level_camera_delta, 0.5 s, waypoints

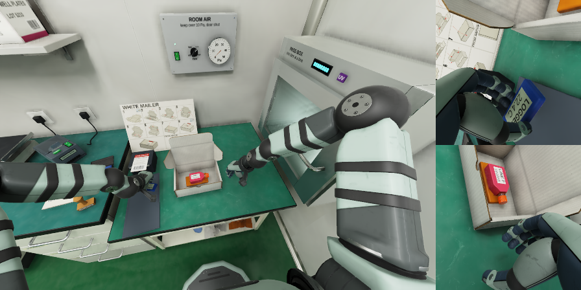R 79 579 352, 13 99 -11, -72 17 67, 44, tips 13 11 104, 17 68 105, 3 68 105, -11 69 102. L -321 607 332, -28 96 3, -11 0 -99, 32, tips 12 -16 105, 17 -60 105, 4 -61 106, -10 -54 102. Base. Camera 1492, 0 72 70, 100 0 0

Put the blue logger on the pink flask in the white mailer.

R500500500500500500501t500499500i500500500m500500500r500500500 L548493495500465500485t501483497i500510498m500507498r500501500 B500500500
